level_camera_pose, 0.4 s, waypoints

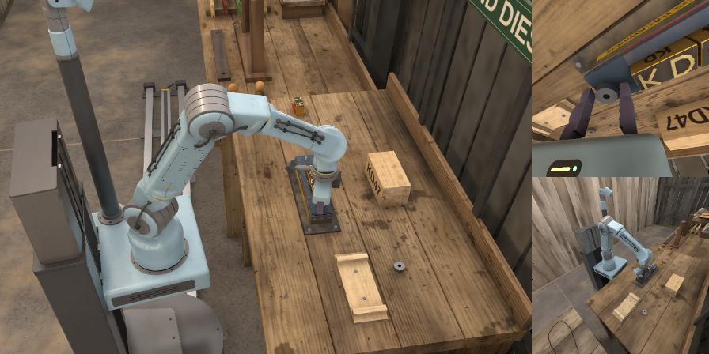R 154 1015 1002, 0 100 0, 17 0 99, 36. Base. Camera 1084, 0 68 73, 100 0 0
R538754500500600500517500599036 B500500500

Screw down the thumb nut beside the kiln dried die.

R535754499500600500434500575036
